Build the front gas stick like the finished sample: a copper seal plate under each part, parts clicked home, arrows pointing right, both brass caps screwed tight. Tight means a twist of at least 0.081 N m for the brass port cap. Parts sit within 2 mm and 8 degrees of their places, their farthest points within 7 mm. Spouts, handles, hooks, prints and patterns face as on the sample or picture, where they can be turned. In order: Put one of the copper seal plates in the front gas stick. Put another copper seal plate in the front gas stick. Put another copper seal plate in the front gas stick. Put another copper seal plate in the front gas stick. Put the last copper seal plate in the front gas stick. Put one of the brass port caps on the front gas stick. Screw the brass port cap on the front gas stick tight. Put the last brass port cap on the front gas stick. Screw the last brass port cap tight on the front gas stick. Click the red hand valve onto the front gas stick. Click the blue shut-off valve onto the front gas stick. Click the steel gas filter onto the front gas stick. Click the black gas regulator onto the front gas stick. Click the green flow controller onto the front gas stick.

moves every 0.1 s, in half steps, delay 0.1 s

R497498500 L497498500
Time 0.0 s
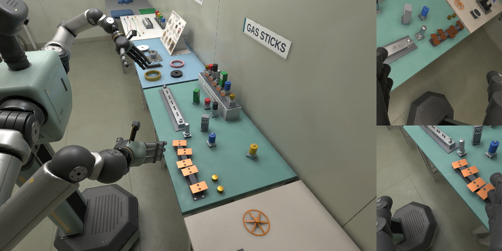C542 R463630370508558581597513481126t500425645i523574647m500574647r477574647e396616276 L439617491555560442458460418126t500576645i523426647m500426647r477426647e332598560

R497496500 L497496500
R497486500e500486500 L497488500e503488500
R499474499e500474500 L497476500e501476501
R499464499e500462500 L497464500e500462500
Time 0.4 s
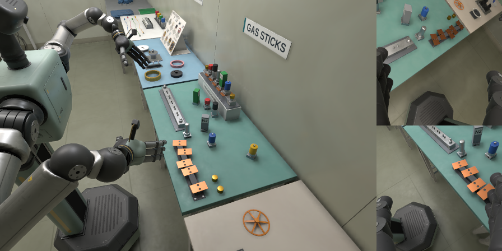C542 R463628370508558581597513481126t500425645i523574647m500574647r477574647e396615276 L439615491555560442458460418126t500576645i523426647m500426647r477426647e332597561

R497456500e500456500 L497456500e503458500
R497446500e503450500 L497446500e507458501
R497446500e503450500 L499444499e508460503
R497454500e500454500 L499454499e504460501
